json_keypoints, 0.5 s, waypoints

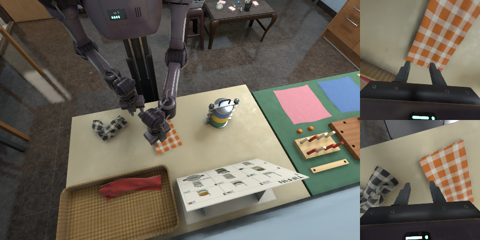R 310 -62 83, 0 6 -100, 15 99 5, 44. L 494 26 84, -1 4 -100, -48 87 4, 44. Base. Camera 838 35 844, -49 13 -86, 24 97 1
{"right": {"points": [310.1, -69.1, 202.8, 304.9, -94.1, 81.3, 314.8, -30.8, 84.8]}, "left": {"points": [495.6, 21.0, 203.9, 478.6, 54.6, 85.4, 509.7, -1.8, 82.5]}, "base": [0.0, 0.0, 0.000]}

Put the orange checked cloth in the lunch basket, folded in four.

{"right": {"points": [339.4, -61.5, 228.1, 319.0, -85.8, 108.0, 359.8, -36.3, 108.2]}, "left": {"points": [443.8, 88.9, 228.4, 416.5, 105.2, 108.3, 472.2, 72.9, 108.5]}, "base": [-0.2, 0.0, 0.000]}
